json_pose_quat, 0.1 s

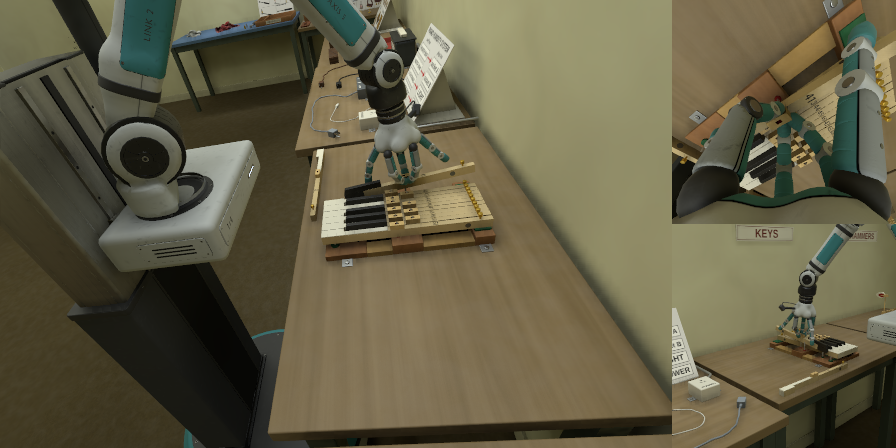R 505 181 89, 14 0 -99, 0 -100 0, 8, tips 0 -13 146, 97 -31 142, 6 10 146, -7 9 146, -89 -29 145. Base. Camera 426 -535 537, -12 78 -61, 98 1 -17
{"arm": {"position": [0.505, 0.181, 0.089], "rotation": [0.000, 0.997, 0.000, 0.072], "gripper": 0.008, "thumb": [0.000, -0.013, 0.146], "index": [0.097, -0.031, 0.142], "middle": [0.006, 0.010, 0.146], "ring": [-0.007, 0.009, 0.146], "little": [-0.089, -0.029, 0.145]}, "base": [0.000, 0.000, 0.000]}

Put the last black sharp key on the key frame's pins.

{"arm": {"position": [0.504, 0.180, 0.079], "rotation": [-0.002, 0.997, 0.003, 0.073], "gripper": 0.018, "thumb": [0.000, 0.018, 0.122], "index": [0.099, -0.032, 0.140], "middle": [-0.003, -0.015, 0.127], "ring": [0.004, -0.016, 0.126]}}
